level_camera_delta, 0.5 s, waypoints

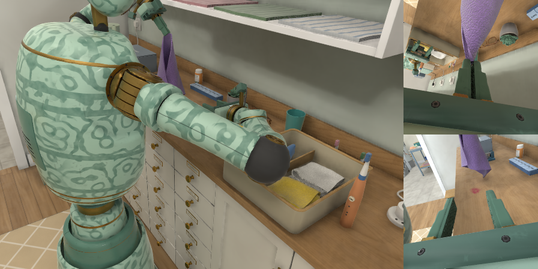R 50 430 960, -52 14 84, 85 -1 53, 46. L -133 258 1267, 57 76 -31, 47 0 88, 2. Base. Camera 600, 2 49 87, 100 -3 0

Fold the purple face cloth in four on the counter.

R500500500 L533489450498525492501 B500500500
